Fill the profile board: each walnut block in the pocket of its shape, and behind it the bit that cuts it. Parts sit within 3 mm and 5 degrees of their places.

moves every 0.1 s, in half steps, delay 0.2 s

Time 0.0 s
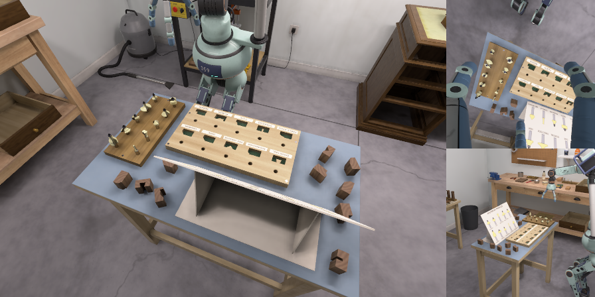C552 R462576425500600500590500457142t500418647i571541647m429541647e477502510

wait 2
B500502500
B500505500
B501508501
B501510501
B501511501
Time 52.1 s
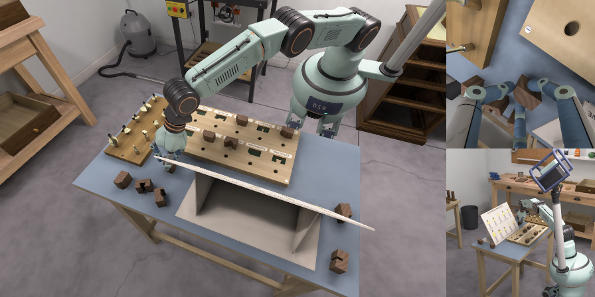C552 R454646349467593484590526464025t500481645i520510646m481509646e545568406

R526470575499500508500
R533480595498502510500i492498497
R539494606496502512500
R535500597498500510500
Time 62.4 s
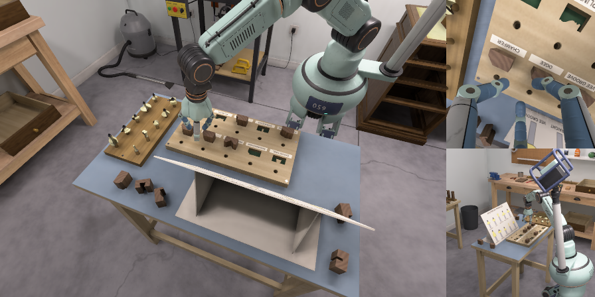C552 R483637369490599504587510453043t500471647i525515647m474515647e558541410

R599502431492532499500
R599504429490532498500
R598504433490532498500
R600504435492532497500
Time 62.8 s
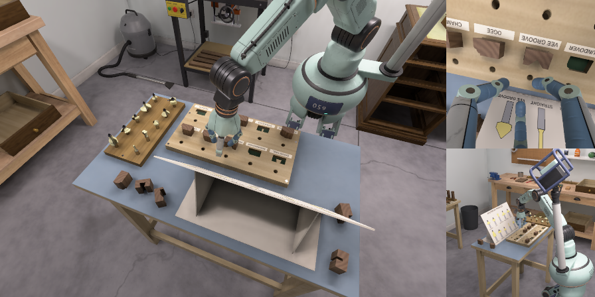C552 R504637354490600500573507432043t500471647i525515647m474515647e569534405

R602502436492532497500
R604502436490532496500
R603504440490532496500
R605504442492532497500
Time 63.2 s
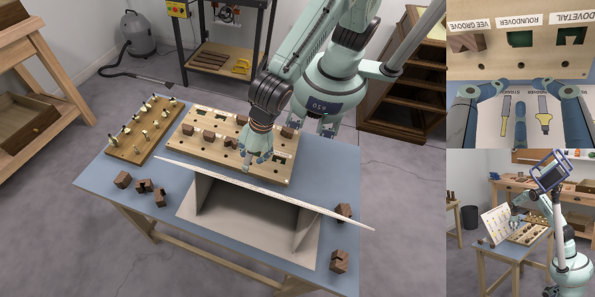C552 R527638340491600496555502416043t500471647i525515647m474515647e580531401

R607502443492532497500
R606504445490532496500
R608504445491532494500
R608504449491532494500
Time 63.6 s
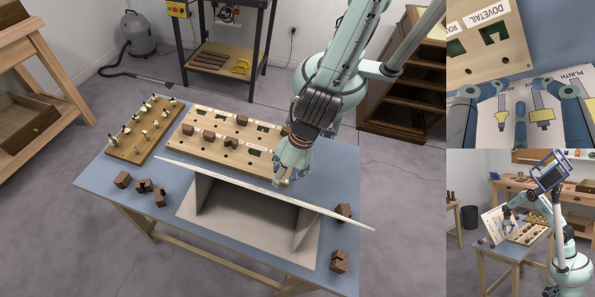C552 R550639328492599492533496406043t500471647i525515647m474515647e590529397

R607502451491532494500
R599502455493528495500
R585502463493524495500
R565502472494520497500
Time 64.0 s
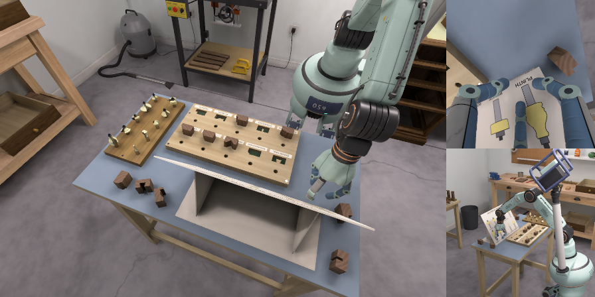C552 R574639317493599488509489401043t500471647i525515647m474515647e599529393

R548502482496514497500
R528502488498508498500
R511500496
hold
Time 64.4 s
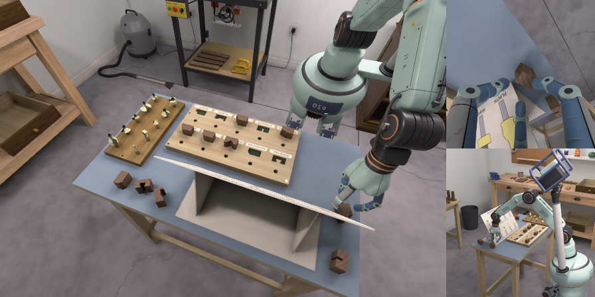C552 R587640312493599486496486401043t500471647i525515647m474515647e603529392

R500500500
hold
R500504500
R500512500498500500500
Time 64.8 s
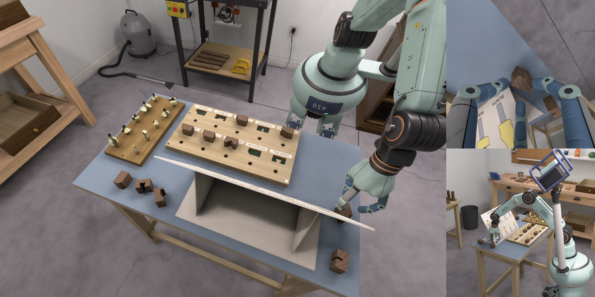C552 R588640311493599486495486401043t500471647i525515647m474515647e603529391

R500522500
R500532500
R500532500500498502500
R500526500
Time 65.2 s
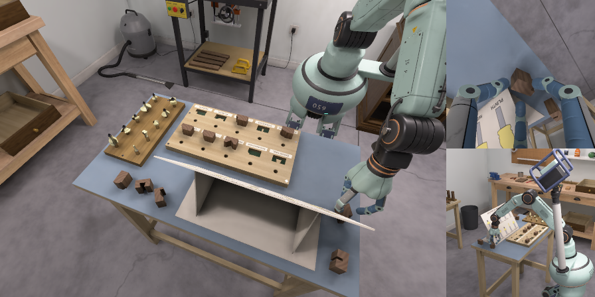C552 R588644311493599485495485401043t500471647i525515647m474515647e603531390

R502520500t500511500i495497500m509495500
R500512502
R500506500t500506500i495497500m504498500
Rt500503500i495497500m504498500
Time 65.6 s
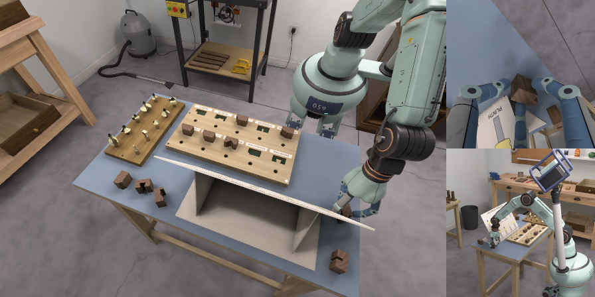C552 R588649312492599485496485401032t500478647i523513647m479512647e603533388

Rt500502499i498499499m502499499
Rt500506498i494497497m507496497
Rt500506497i493496496m508496496
Rt500505498
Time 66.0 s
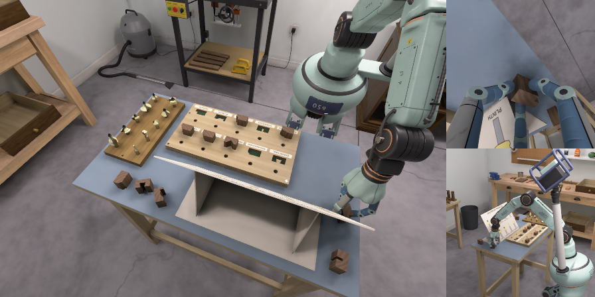C552 R588649311492599485496485401026t500481646i520511647m481511647e603533388

hold
hold
R500492500i493498498
R498484502500502500500
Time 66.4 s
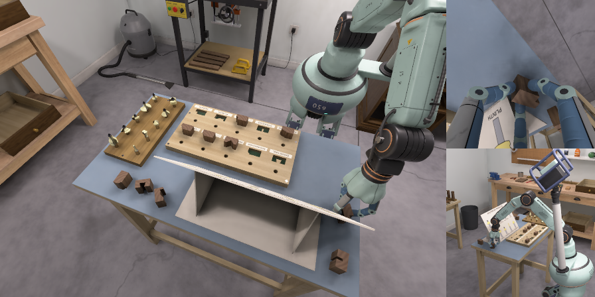C552 R588649311492599485496485401024t500483646i520510646m482510646e603533388

R488472512500506500500
R476462524500512498500
R459452540500522498500
R443444553500530498500
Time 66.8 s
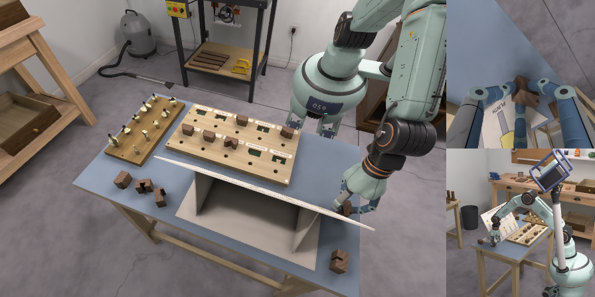C552 R585643314492599485491485402024t500483646i520511646m482510646e602529392

R428452569500536498500
R418464580502542498500
R411480585502546500500
R409492586500546500500
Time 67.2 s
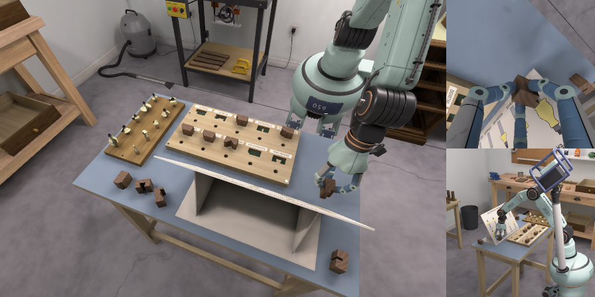C552 R570633328490599488466485407024t500483646i520511646m482510646e598521403

R411498587500546500500i492498497m508498498
R413500583500546500500
R413500585500546502500
R411498585500546502500m508498497
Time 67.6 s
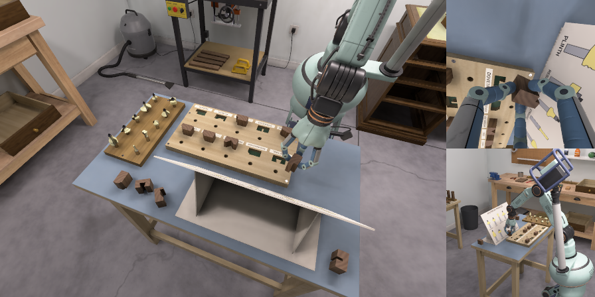C552 R550632346487599491436485425024t500483646i520511646m482510646e593517411

R411498585500546502500
R411500585500544502500
R411500585497544504500
R411500587497546504500
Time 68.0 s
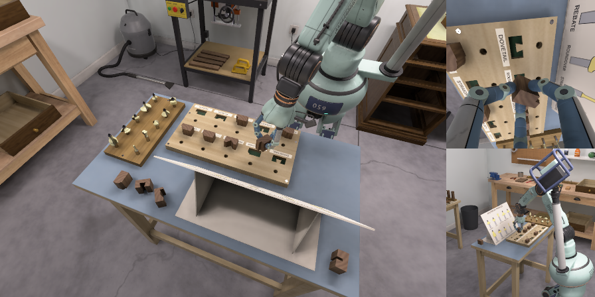C552 R530632364484599495414484451024t500483646i520511646m482510647e587516416

R411500585497546504500
R411500585497546506500
R411500583497544506500
R411500585497546506500
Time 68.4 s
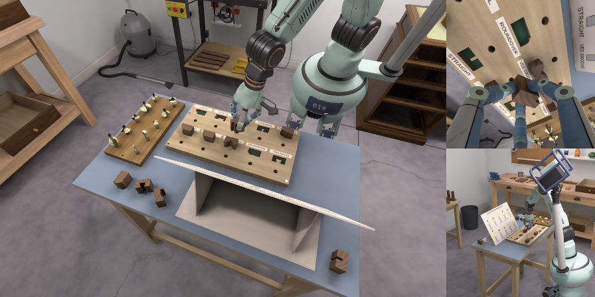C552 R510632383481598498403481483024t500483646i520511646m482510647e580517421

R411510585495546505500
R414522581495544507500t500502499
R428530569497536508500
R442534557497530506500
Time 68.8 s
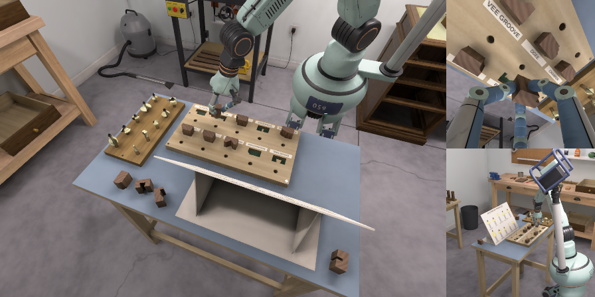C552 R491634401478598501404478517024t500483646i520511646m482510647e569521425

R457530540497520504500m509498496
R469520525499514504500
R486510512i493498497
hold
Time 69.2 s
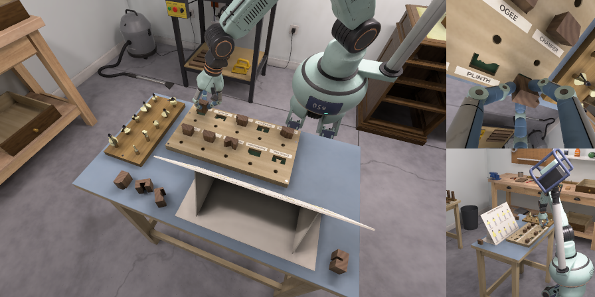C552 R480640410476597503409476534024t500483646i520511646m482510646e561526427

hold
Rm508498497
hold
R502504500500502502500i492499497
R502508498497502504500
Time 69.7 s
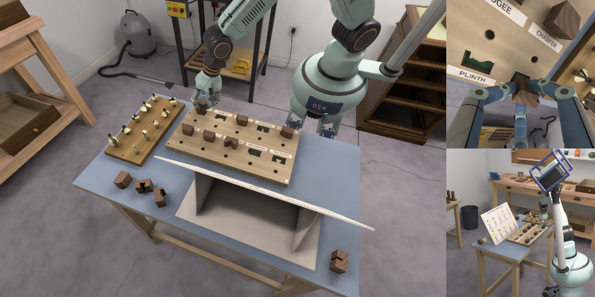C552 R480641411475597504409475534024t500483646i520511646m482510646e561526427

R502510498
R500510500500500502500
R500508500
R500504500
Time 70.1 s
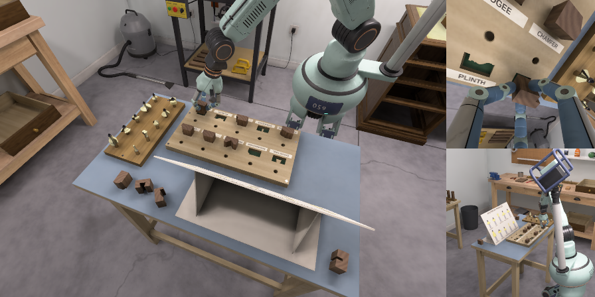C552 R480643410473596503410474535024t500483646i520511646m482510646e561526427

R502502500
R506500503
R504502503502500498500
R500504500507500497500
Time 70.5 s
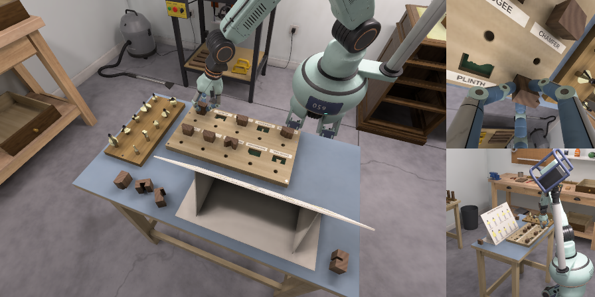C552 R481643411473596503410474535024t500483646i520511646m482510646e561526427

R499506496509500495500i492499498
R497504493509500495500
R496504497507500493500
R496506499504500488500i491498497
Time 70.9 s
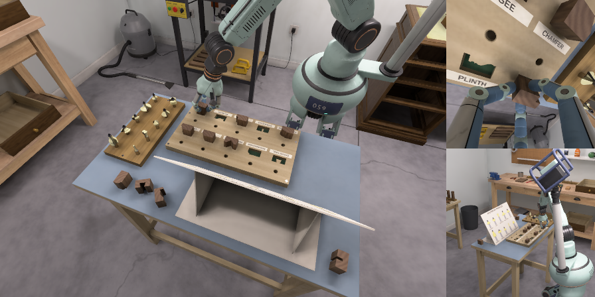C552 R481644410476597508409474534024t500483646i520512646m483510646e560528425

R494508501500500486500i492498497
R494510501498500488500
R496510501498502489500
hold
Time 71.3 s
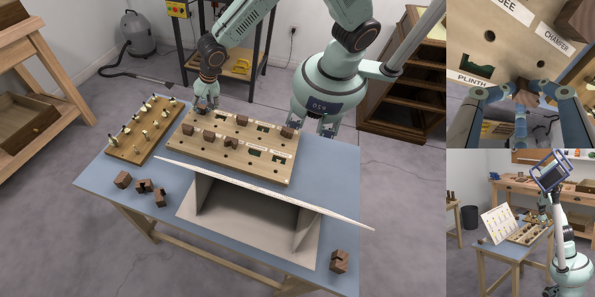C552 R480646410484598509407482533024t500483645i520512646m483510646e556532425

hold
Rt500501500i493499498m507498498
Ri497499499m503499499
Rt500499500i501500500m499500500
Rt500497500i502501500m498501500
Rt500495500i504502500m496502500
hold
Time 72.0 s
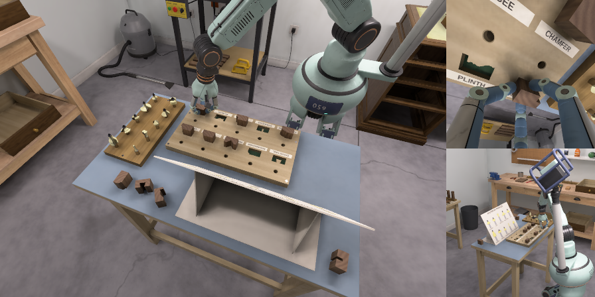C552 R480647410487599509407484534026t500483646i522512647m482511646e555533425

Ri502502500
Rt500496500i499500500
Rt500496501m499501500
Rt500496501
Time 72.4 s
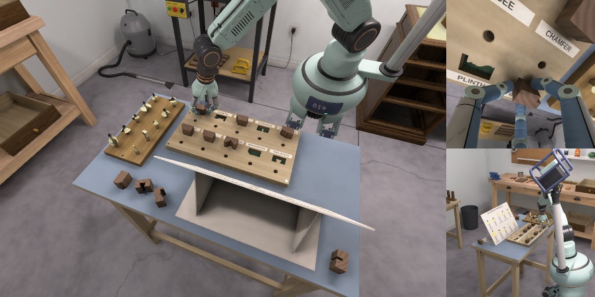C552 R480647410487599509407485534034t500478646i525514647m479513646e555533425

hold
Rm499500500
Rt500499500
hold
R498494500
R500488500
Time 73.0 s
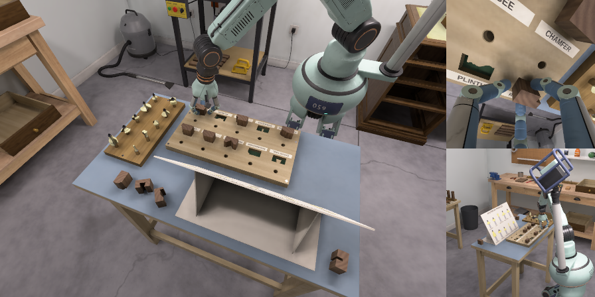C552 R480647410487599509407484534037t500474647i523513646m477513646e555533425

R500476500
R502464500t500497500i502502500m497502500
R511452492500496498500
R524444480500490498500
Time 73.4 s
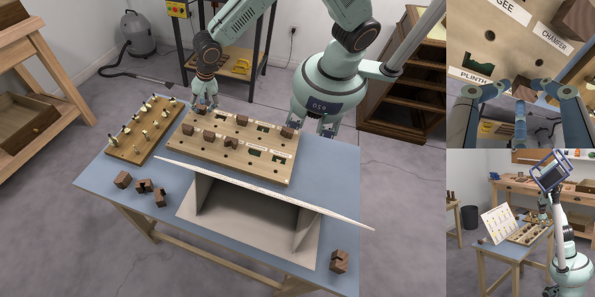C552 R480642410487599509407484534038t500473647i523513646m477513646e557531426

R542450464500484498500
R557462451500480498500i501500500
R576480435500472498500
R590494424502466498500
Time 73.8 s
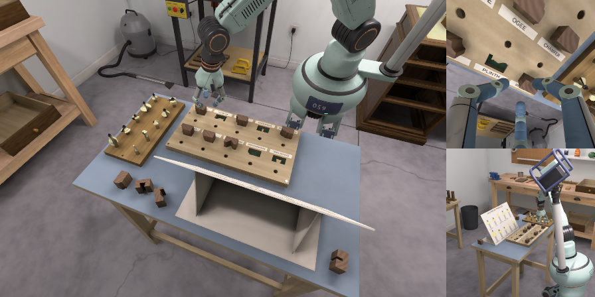C552 R488631403487599508404485524043t500471647i525515647m474515646e565524425

R597502419502464498500
R597504419501464496500
R595506418501466496500
R597508419500466498500
